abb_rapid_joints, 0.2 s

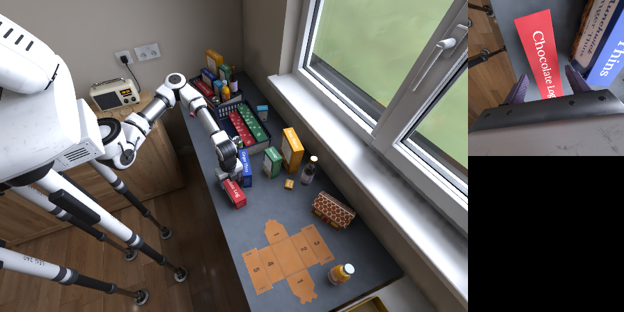R joints -36 99 102 126 90 75 2, 590 -167 89, 0 0 -100, 100 -1 0, 73. Torso joints 638. Base. Camera 394 -641 921, 27 56 -78, 87 -50 -6
MoveAbsJ [-35.6,98.8,102.4,125.7,89.7,74.8,1.7], vmax, fine, tool0;
g_MoveTo 73.3;
Set_torso [638.0];
Set_base [0.0,0.0,0.0];

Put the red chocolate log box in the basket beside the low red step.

MoveAbsJ [-35.1,97.1,105.1,125.0,92.5,73.3,1.6], vmax, fine, tool0;
g_MoveTo 63.3;
